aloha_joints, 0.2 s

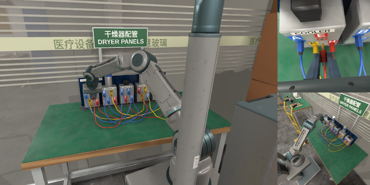R joints -6 48 30 69 -51 49 60, 752 230 104, 50 -6 -86, -14 -99 -1, 14. Torso joints 434. Camera -305 373 535, 85 -38 -36, -41 -91 1
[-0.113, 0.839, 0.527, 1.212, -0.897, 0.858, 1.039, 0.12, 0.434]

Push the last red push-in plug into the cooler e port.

[-0.117, 0.860, 0.531, 1.166, -0.884, 0.884, 1.019, 0.00, 0.434]
